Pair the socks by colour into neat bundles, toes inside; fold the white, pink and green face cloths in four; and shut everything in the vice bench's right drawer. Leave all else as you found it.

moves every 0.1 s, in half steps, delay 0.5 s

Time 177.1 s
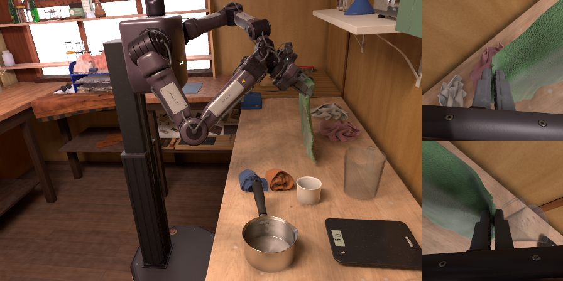C525 R585585519578562490533446423005e479600488 L594585574577563489446555436004e526521653

hold
hold
hold
L498498501
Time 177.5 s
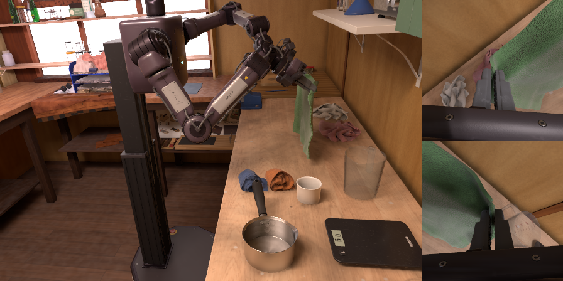C525 R587583518578562490534445424005e480599488 L594584574578562489447555436004e526521654

hold
hold
hold
hold
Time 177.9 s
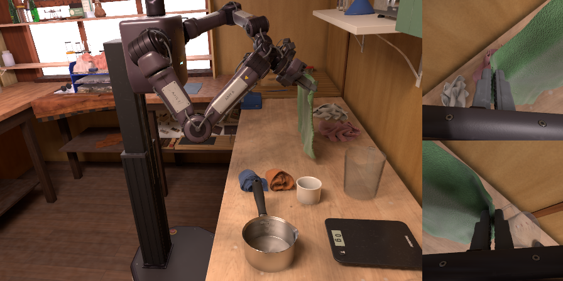C525 R587583518578562490534445424005e480599488 L594584574578562489447555436004e526521654

hold
hold
hold
hold
